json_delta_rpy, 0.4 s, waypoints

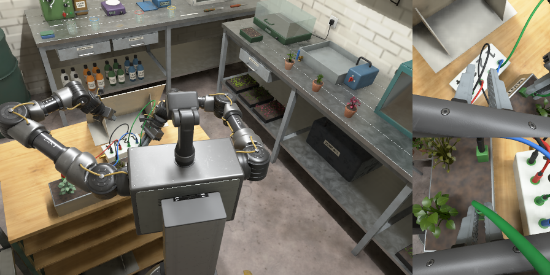R 473 126 138, -29 57 -77, 89 45 0, 11. L 568 254 255, 47 -33 -82, -58 -82 0, 20. Base. Camera -623 134 1257, 69 -20 -69, -21 -97 7

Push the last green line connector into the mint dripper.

{"right": {"position": {"x": -0.2, "y": -0.7, "z": -5.2}, "rotation": {"roll": -0.2, "pitch": 0.4, "yaw": -0.3}, "grip": 0.00}}
